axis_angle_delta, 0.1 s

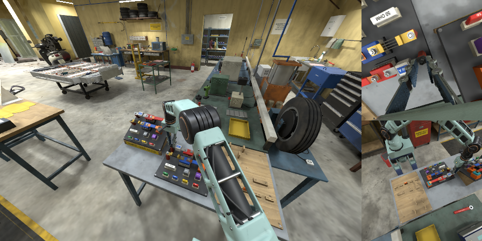R 504 435 87, 0 0 -100, 10 99 0, 22. Base. Camera 1 168 691, 75 30 -59, 37 -93 0

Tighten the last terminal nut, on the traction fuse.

position: 0.0 0.0 -0.1; rotation: 0.00 -0.03 1.00 0.8; gripper: 0.0
base: 0.0 0.0 0.0
